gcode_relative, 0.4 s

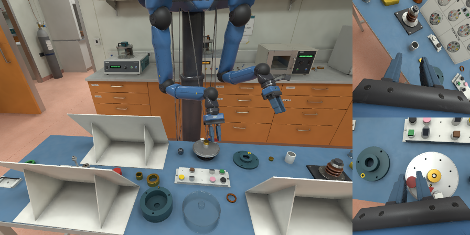R 467 -9 89, 56 0 -83, 0 -100 0, 23. L 448 314 204, 68 19 -70, 48 -84 24, 40. Base. Camera 1147 -290 647, -85 11 -51, 15 99 -3

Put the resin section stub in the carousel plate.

T1 G91 G1 X0.2 Y0.1 Z-5.8 A0.0 B0.0 C0.0 S0.0
